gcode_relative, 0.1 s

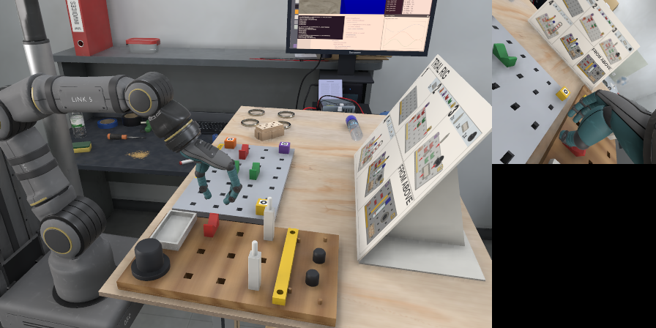R 381 8 64, 0 1 -100, 100 -1 0, 26, tips 13 20 104, 18 59 105, 3 58 105. Base. Camera 576 -591 438, -21 87 -44, 97 23 -1

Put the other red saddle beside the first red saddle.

G91 G1 X0.4 Y-3.3 Z-8.4 A-0.2 B-0.3 C0.2 S26.1
